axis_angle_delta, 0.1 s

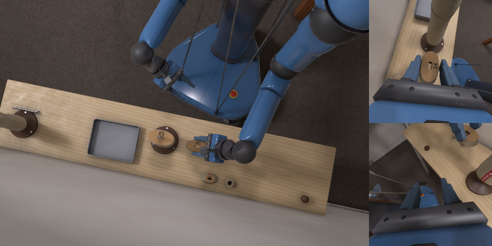R 299 -45 172, 9 77 -63, 98 -19 -9, 50. L 457 87 159, 21 -60 -77, -94 -33 -1, 46. Base. Camera 498 54 1389, -8 -4 -100, -47 88 0

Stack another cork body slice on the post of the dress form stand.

right position: 0.0 0.1 0.0; rotation: -0.84 0.53 0.07 0.1
left position: 0.0 0.1 0.0; rotation: -0.88 0.47 -0.05 0.1; gripper: 2.3
base: -2.0 4.1 -3.9
